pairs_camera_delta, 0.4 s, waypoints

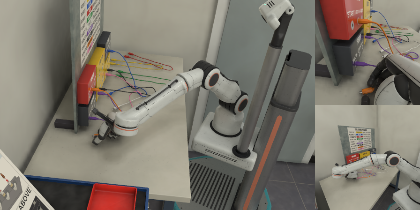R -261 136 1418, -62 59 52, 19 -53 83, 14, tips 24 42 155, 24 92 157, 9 62 105, -14 57 94, -30 56 84. Base. Camera 918, 11 -83 -55

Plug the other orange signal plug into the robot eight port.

position x=-1 y=+5 z=+2 rotation rx=+0.0 ry=-0.1 rz=+0.0 grip=-1 thumb thumb_x=+0 thumb_y=+0 thumb_z=+0 index index_x=-1 index_y=-1 index_z=+0 middle middle_x=+0 middle_y=+0 middle_z=-1 ring ring_x=+0 ring_y=+0 ring_z=-1 little little_x=+0 little_y=+0 little_z=-1 | base forward=+0 left=+0 turn_left=+0.0
